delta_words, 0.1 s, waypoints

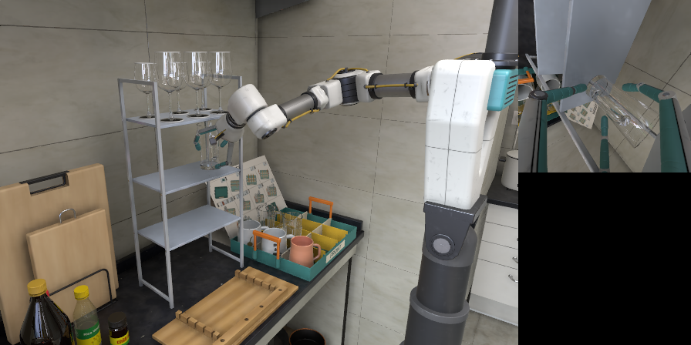R -145 315 1181, -40 64 66, -33 -77 55, 80, tips 0 -46 200, 40 23 199, -40 23 199. Base. Camera 746, 0 31 95, 100 -1 0

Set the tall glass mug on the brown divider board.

R left 8 down 6 away 15 tipaway 0 close 1t500500500i500500500m500500500 B500500500
